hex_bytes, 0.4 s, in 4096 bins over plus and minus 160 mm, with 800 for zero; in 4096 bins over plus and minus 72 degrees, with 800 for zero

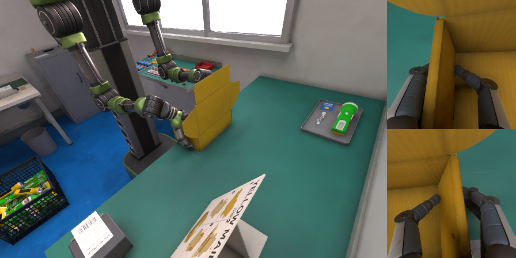R -68 570 608, 46 77 -45, -69 -1 -72, 32, tips 0 -29 143, 12 20 148, -12 21 146. L 91 582 781, 61 74 -29, -66 27 -70, 3, tips 0 12 142, 12 -11 147, -12 -7 145. Base. Camera 602, -8 63 77, 99 12 0

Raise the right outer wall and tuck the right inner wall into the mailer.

7EE7D480E7BE8018018EA8007AB81E8008857F280087D80E800800800800800800FFF800800800800800800800800800800800800
